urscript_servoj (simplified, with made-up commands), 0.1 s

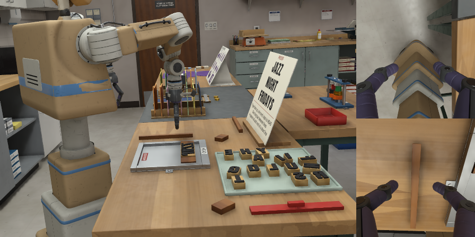R joints 100 -4 -119 76 -63 16 -62, 414 -73 62, 0 0 -100, -60 -80 0, 55, tips 0 -36 146, 0 36 146. L joints 115 46 -122 132 -69 3 -53, 299 300 117, 0 1 -100, 71 -70 0, 56, tips 0 37 146, 0 -36 147. Torso joints 504. Base. Camera -464 -1304 467, 57 79 -25, 80 -59 -6
right: servoj([1.7422, -0.0643, -2.0849, 1.3181, -1.0925, 0.2723, -1.0894])
right: rq_move(143)
right: set_thumb([0.000, -0.036, 0.146])
right: set_index([0.000, 0.036, 0.146])
left: servoj([2.0128, 0.8059, -2.1218, 2.2991, -1.2110, 0.0533, -0.9253])
left: rq_move(142)
left: set_thumb([0.000, 0.037, 0.146])
left: set_index([0.000, -0.036, 0.147])
set_torso([0.504])
set_base([0.000, 0.000, 0.0000])

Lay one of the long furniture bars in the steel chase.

right: servoj([1.7392, -0.0671, -2.0838, 1.3214, -1.0931, 0.2685, -1.0839])
right: rq_move(155)
right: set_thumb([0.000, -0.030, 0.146])
right: set_index([0.000, 0.030, 0.146])
left: servoj([2.0127, 0.8082, -2.1225, 2.2988, -1.2108, 0.0529, -0.9273])
left: set_thumb([0.000, 0.036, 0.146])
set_base([0.000, 0.000, 0.0002])
